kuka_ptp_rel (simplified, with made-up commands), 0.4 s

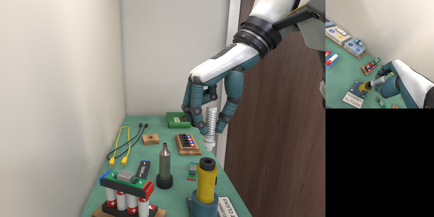R joints 13 7 112 -12 -91 27, 471 -313 988, 1 -1 -100, 86 -50 1, 11, tips 15 33 124, 24 60 125, 6 59 124, -10 43 56, -22 42 51. Torso joints 441. Base. Camera 707 -95 1103, -52 -81 -27, -84 54 1

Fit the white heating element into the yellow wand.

PTP_REL {A1 -1.99, A2 -0.72, A3 -2.21, A4 -1.35, A5 4.38, A6 0.72}
GRIP(0.0)
SET_thumb({thumb_x 1.9, thumb_y 14.3, thumb_z -7.8})
SET_index({index_x -1.4, index_y -7.1, index_z -4.0})
SET_middle({middle_x 0.2, middle_y -6.0, middle_z -3.0})
